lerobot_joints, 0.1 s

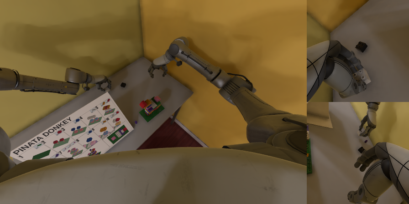R joints 46 33 -41 93 76 -73 -35, 645 -73 154, 0 0 -100, 8 100 0, 58, tips 13 14 134, 26 88 135, 7 88 135, -10 44 71. L joints 69 62 -119 85 18 8 64, 641 311 47, 0 0 -100, -65 76 0, 25, tips 15 -29 134, 25 -71 136, 6 -71 135, -10 -44 65. Torso joints 790. Base. Camera 123 -3 712, 49 -4 -87, -7 -100 0
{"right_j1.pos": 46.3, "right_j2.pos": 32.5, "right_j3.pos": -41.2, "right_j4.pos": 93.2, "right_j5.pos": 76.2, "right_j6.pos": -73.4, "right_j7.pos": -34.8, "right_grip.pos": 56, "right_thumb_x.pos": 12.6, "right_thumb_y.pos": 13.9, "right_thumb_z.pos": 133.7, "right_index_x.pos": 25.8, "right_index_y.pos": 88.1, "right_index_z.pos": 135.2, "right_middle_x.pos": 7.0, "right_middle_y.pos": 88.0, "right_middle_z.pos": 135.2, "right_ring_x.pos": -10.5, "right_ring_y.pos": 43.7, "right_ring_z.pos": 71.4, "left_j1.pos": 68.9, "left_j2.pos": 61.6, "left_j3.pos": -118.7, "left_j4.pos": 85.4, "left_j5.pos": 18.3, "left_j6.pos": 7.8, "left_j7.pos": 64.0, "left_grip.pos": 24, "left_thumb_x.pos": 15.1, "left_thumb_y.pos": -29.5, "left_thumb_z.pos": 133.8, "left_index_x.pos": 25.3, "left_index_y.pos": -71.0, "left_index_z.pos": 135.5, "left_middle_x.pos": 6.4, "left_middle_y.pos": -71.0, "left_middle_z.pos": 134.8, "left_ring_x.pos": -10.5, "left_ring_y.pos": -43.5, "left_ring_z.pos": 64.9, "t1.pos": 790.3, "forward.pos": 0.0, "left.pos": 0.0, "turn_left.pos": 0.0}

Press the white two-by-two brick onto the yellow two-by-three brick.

{"right_j1.pos": 46.3, "right_j2.pos": 32.5, "right_j3.pos": -41.1, "right_j4.pos": 93.2, "right_j5.pos": 76.2, "right_j6.pos": -73.4, "right_j7.pos": -34.8, "right_grip.pos": 56, "right_thumb_x.pos": 12.5, "right_thumb_y.pos": 14.1, "right_thumb_z.pos": 133.8, "right_index_x.pos": 25.7, "right_index_y.pos": 88.4, "right_index_z.pos": 135.2, "right_middle_x.pos": 6.9, "right_middle_y.pos": 88.6, "right_middle_z.pos": 135.2, "right_ring_x.pos": -10.5, "right_ring_y.pos": 43.7, "right_ring_z.pos": 71.5, "left_j1.pos": 78.0, "left_j2.pos": 63.4, "left_j3.pos": -126.3, "left_j4.pos": 89.4, "left_j5.pos": 16.2, "left_j6.pos": 12.6, "left_j7.pos": 65.3, "left_grip.pos": 10, "left_thumb_x.pos": 18.9, "left_thumb_y.pos": -66.0, "left_thumb_z.pos": 118.2, "left_index_x.pos": 22.8, "left_index_y.pos": -51.0, "left_index_z.pos": 128.9, "left_middle_x.pos": 5.7, "left_middle_y.pos": -53.1, "left_middle_z.pos": 126.9, "left_ring_x.pos": -10.5, "left_ring_y.pos": -44.5, "left_ring_z.pos": 62.7, "t1.pos": 790.3, "forward.pos": 0.0, "left.pos": 0.1, "turn_left.pos": 0.0}
